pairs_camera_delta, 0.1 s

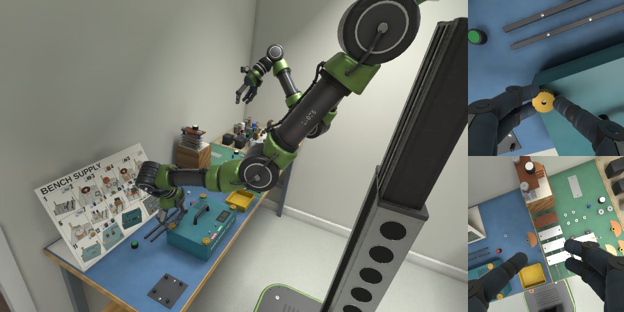R 38 -257 1185, -40 70 59, 64 -24 73, 42, tips 0 -30 145, 12 29 147, -12 29 146. L -220 243 924, -10 88 46, 77 -23 59, 16, tips 0 16 145, 12 -16 147, -12 -17 146. Base. Camera 1556, 9 -88 -46

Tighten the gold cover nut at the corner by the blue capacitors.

R: position x=+0 y=+0 z=+0 grip=-1 thumb thumb_x=+0 thumb_y=+0 thumb_z=+0 index index_x=+0 index_y=+0 index_z=+0 middle middle_x=+0 middle_y=+0 middle_z=+0 | L: position x=+2 y=+1 z=-1 rotation rx=-3.7 ry=+33.6 rz=+16.8 grip=-15 thumb thumb_x=+0 thumb_y=-10 thumb_z=-4 index index_x=+0 index_y=+10 index_z=-3 middle middle_x=+0 middle_y=+8 middle_z=-3 | base forward=+0 left=+0 turn_left=+0.0
